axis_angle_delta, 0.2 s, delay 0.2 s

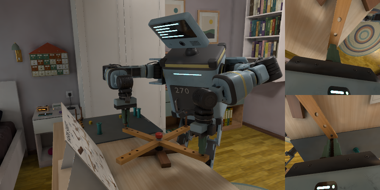R 502 -202 108, 0 -2 -100, 86 -51 1, 9. L 586 236 86, 0 -1 -100, -98 19 0, 0. Base. Camera 1341 469 482, -81 -54 -22, -55 84 -3

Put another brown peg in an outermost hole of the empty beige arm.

right position: 0.3 1.0 -0.7; rotation: 0.68 -0.74 0.00 1.0; gripper: 0.0
left position: -0.1 0.2 -0.6
base: 0.0 0.0 0.0
